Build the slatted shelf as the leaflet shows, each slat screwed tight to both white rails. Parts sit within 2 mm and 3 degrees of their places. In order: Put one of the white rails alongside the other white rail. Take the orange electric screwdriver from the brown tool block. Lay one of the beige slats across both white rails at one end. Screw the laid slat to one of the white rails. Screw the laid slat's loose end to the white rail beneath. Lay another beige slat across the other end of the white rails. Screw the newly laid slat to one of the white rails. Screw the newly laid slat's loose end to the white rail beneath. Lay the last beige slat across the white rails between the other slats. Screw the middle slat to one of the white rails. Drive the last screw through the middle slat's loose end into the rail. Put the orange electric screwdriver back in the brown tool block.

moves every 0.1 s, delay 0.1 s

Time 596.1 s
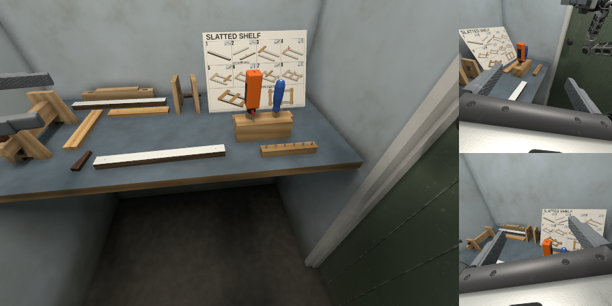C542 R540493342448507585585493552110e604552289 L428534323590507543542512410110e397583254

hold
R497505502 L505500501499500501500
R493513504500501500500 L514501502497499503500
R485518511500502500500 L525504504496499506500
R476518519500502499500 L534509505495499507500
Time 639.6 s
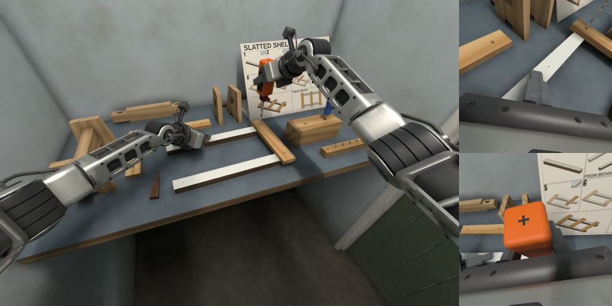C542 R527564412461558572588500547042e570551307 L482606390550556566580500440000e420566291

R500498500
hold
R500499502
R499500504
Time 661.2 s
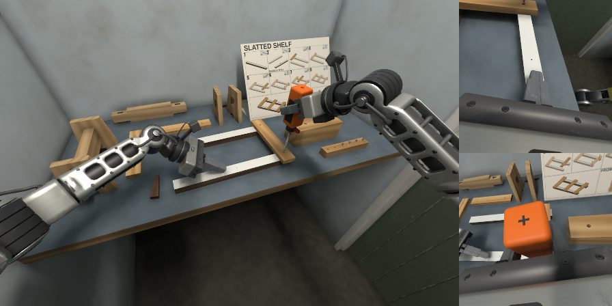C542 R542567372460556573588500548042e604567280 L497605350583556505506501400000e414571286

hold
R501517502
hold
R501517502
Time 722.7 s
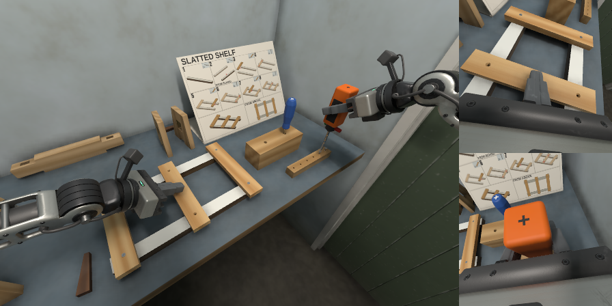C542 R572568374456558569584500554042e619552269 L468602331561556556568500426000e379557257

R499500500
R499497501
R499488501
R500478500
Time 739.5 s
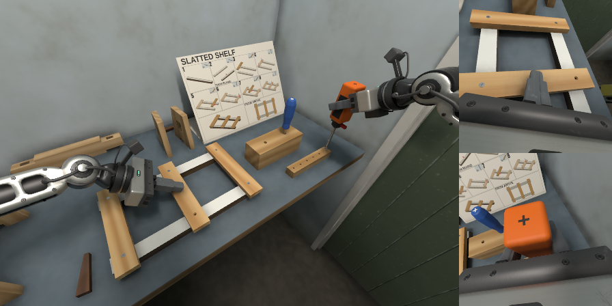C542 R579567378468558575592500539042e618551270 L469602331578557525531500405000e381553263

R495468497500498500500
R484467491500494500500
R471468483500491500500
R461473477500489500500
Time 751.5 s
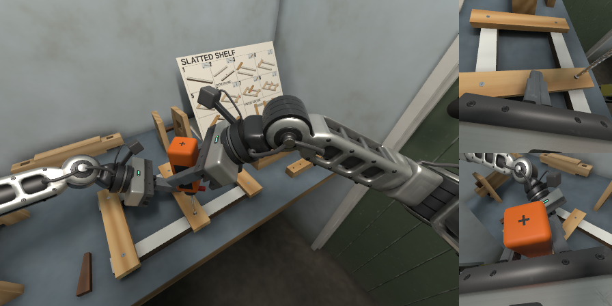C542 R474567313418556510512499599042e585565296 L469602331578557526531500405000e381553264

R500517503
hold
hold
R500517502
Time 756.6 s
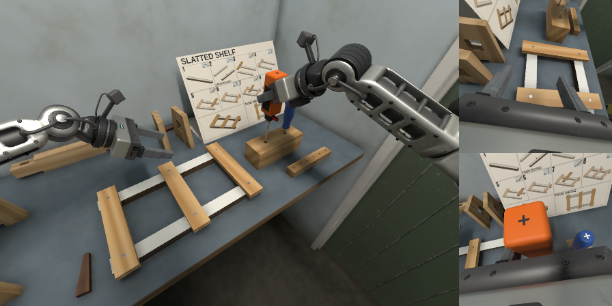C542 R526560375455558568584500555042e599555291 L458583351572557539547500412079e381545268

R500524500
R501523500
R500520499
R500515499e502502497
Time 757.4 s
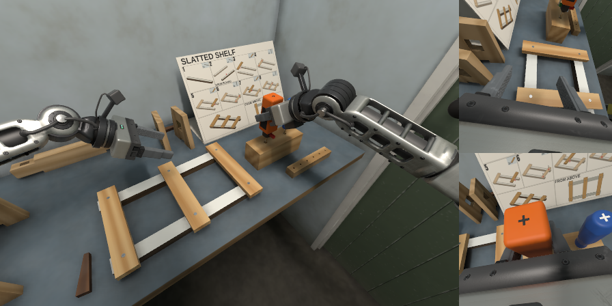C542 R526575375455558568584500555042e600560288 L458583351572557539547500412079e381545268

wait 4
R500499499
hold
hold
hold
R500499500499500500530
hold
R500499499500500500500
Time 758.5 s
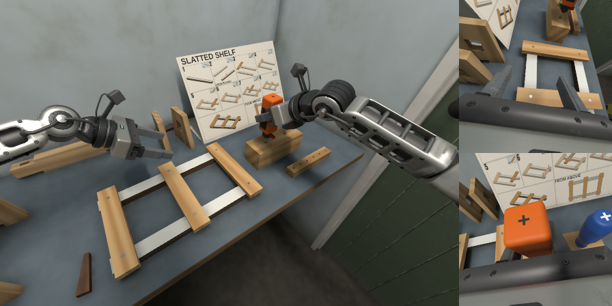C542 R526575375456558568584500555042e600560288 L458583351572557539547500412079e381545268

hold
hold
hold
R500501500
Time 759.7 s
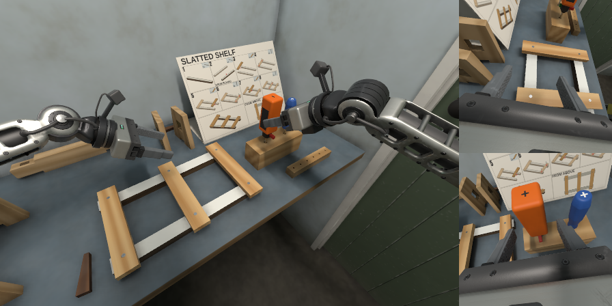C542 R534570363455558568584500555077e611556278 L459583351572557539547500412079e381545268

R541497493500496500500
R537500500500495500500
R531501503500496501500
R523503503
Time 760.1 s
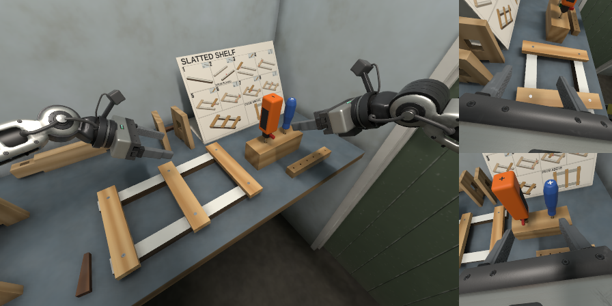C542 R551568358452558566580500560080e621548266 L458583351572557539547500412079e381545268

R516505503500499500500
R509505502
hold
hold
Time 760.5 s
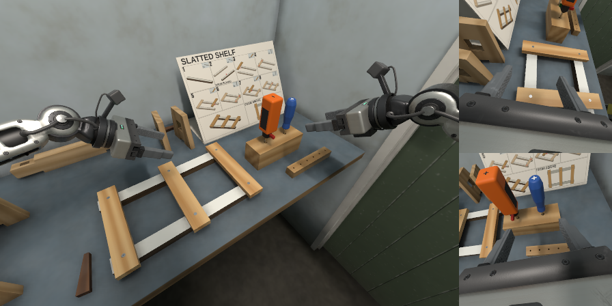C542 R559570359450557565579500561080e623547262 L458583351572557539547500412079e381545268

R500500500
R500500500500499500500
hold
hold
hold
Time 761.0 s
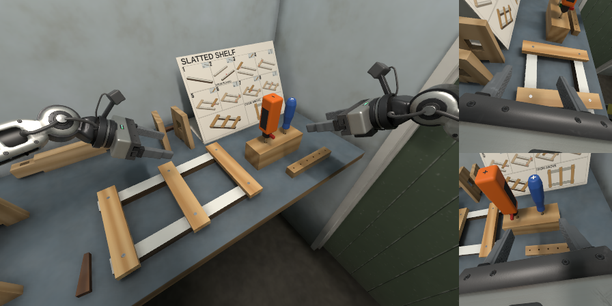C542 R559570359449557564578500562080e623547262 L458583351572557539547500412079e381545268

hold
hold
R499501500
hold
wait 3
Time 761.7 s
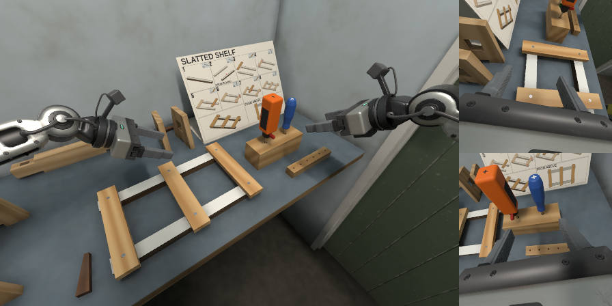C542 R559570359449557564578500562080e623547262 L459583351572557539547500412079e381545268

hold
hold
hold
hold
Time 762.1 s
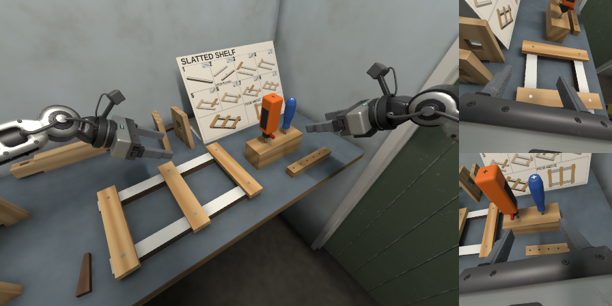C542 R559570359449557564578500562080e623547262 L459583351572557539547500412079e381545268

hold
hold
hold
hold
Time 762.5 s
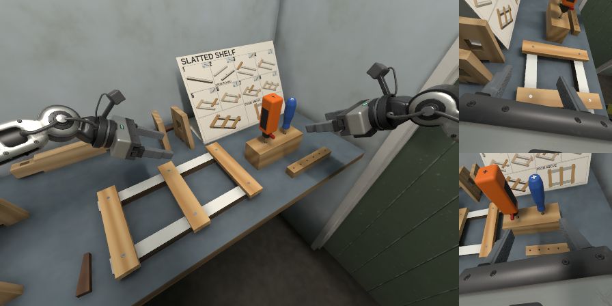C542 R559570359449557564578500562080e623547262 L459583351572557539547500412079e381545268

done
